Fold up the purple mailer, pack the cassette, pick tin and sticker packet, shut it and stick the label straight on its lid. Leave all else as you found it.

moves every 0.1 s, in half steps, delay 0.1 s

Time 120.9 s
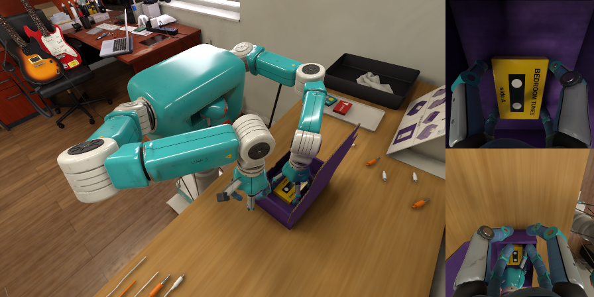C547 R510625323500600500502500600032t500477623i523500623m500523623r478500623e438574310 L551662353500600500600500500109t500562624i560500624m500440624r440500623e571602422

L498452501
L499416502r499500500
L506392506t500500499i501500500
L529414536
L556456571
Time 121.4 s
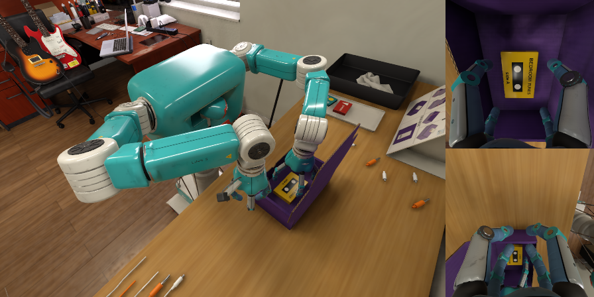C547 R510625323500600500502500600032t500477623i523500623m500523623r478500623e438573310 L552646353500600500600500500110t500562624i561500624m500439624r439500623e571594423

L574484594500498500500
L579494599
L578498601
L579498603501498498500
L580498602
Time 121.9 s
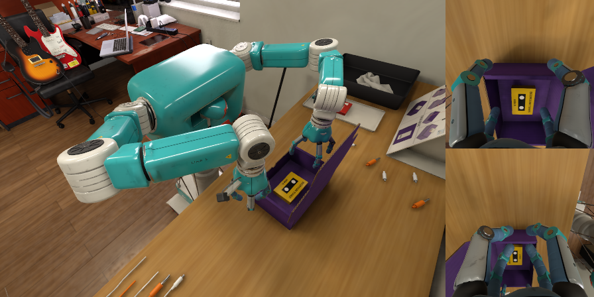C547 R510625323500600500502500600032t500477623i523500623m500523623r478500623e438574310 L570640376500600500600500501110t500562623i561500624m500439624r439500623e588590447

L580496602
L580496602
L580500602
L579506599501498498500
L579510599
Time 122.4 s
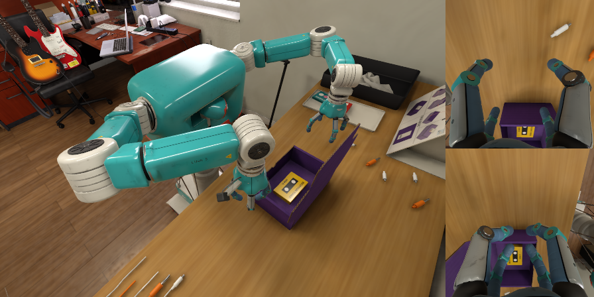C547 R510625323500600500502500600032t500477623i523500623m500523623r478500623e438574310 L592641404500600500600500501110t500562623i561500624m500439624r439500623e595590476

L578512601
L580514602502498501500
L581514600e484496574
L581514600501498498500e479490569
L579512599501498498500e480496559
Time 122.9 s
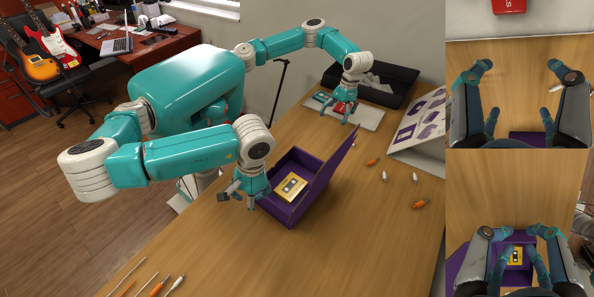C547 R510625323500600500502500600032t500477623i523500623m500523623r478500623e438573310 L614645431499600500600501503110t500562623i561500624m500439624r439500623e593591500

L579512599
L581512600
L575518596
L545536560
L514552521
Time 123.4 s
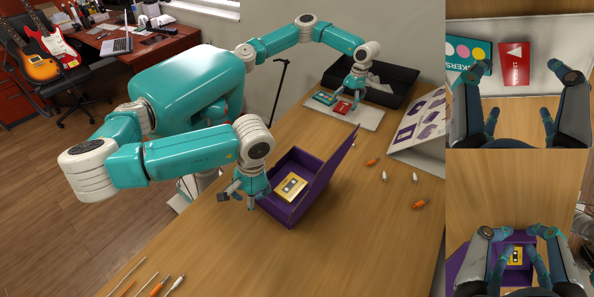C547 R510625323500600500502500600032t500477623i523500623m500523623r478500623e438574310 L635649457499600500600501504110t500562623i561500624m500439624r439500623e588591513

L500538500
hold
hold
L498496501
L498498501500498500500
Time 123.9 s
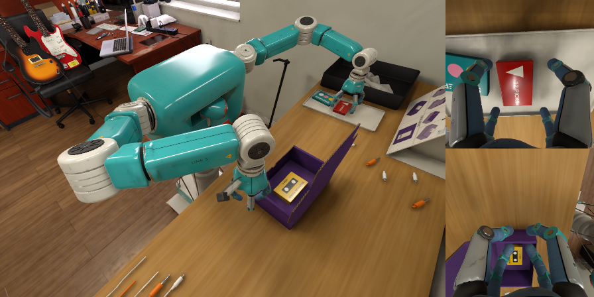C547 R510625323500600500502500600032t500477623i523500623m500523623r478500623e438574310 L637657460500600500600500504110t500562623i561500624m500439624r439500623e589593513

L495506503500496500500
L494514505500494500500
L494522505
L497524503
L498522501
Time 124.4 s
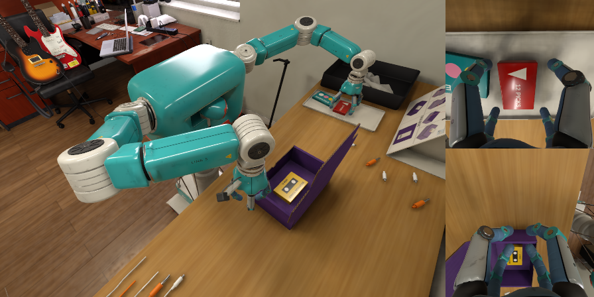C547 R510625323500600500502500600032t500477623i523500623m500523623r478500623e438574310 L636660460500600500600500507110t500562623i562500623m500439624r439500623e588594514

hold
hold
Li497500502
Lt500495500i492500501m500503499r504500500
Lt500487500i485500501m500511499r512500500
